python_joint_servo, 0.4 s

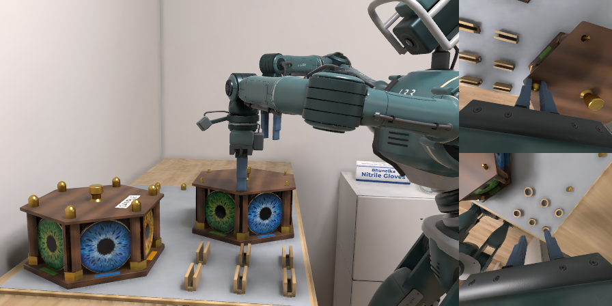R joints 138 61 -125 114 -67 89 4, 389 -291 206, 0 0 -100, 66 -75 0, 36. L joints 99 27 -91 93 -82 92 -117, 471 86 145, 0 0 -100, -6 -100 0, 17. Torso joints 362. Base. Camera 467 1045 373, 3 -99 -17, -100 -4 1
right.servo_j([2.411, 1.072, -2.187, 1.995, -1.176, 1.561, 0.075])
right.gripper.move(0.036)
left.servo_j([1.722, 0.474, -1.597, 1.629, -1.433, 1.606, -2.044])
left.gripper.move(0.017)
torso.move(0.362)
base.move(0.000, 0.000, 0.000)

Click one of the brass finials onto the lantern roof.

right.servo_j([2.410, 1.072, -2.188, 1.996, -1.176, 1.560, 0.075])
left.servo_j([1.726, 0.475, -1.595, 1.630, -1.432, 1.608, -2.043])
left.gripper.move(0.000)
